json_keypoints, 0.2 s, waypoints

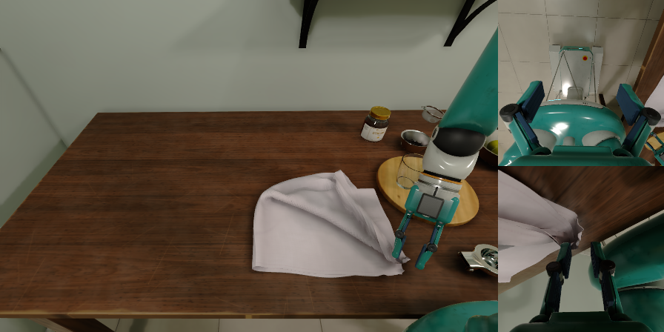R 52 -362 47, 24 52 -82, -76 62 17, 28. L 437 -36 232, 0 0 -100, 0 -100 0, 96. Camera 357 -134 506, 1 -72 -69, -100 0 -1
{"right": {"points": [23.4, -424.0, 145.6, 70.3, -376.5, 43.1, 34.0, -346.8, 51.3]}, "left": {"points": [437.3, -36.1, 351.7, 437.1, -94.1, 231.6, 437.2, 21.9, 231.7]}}

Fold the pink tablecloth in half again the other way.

{"right": {"points": [26.3, -426.3, 161.8, 73.1, -378.6, 59.3, 36.9, -348.9, 67.6]}, "left": {"points": [437.4, -36.0, 351.6, 437.3, -94.0, 231.6, 437.4, 22.0, 231.6]}}
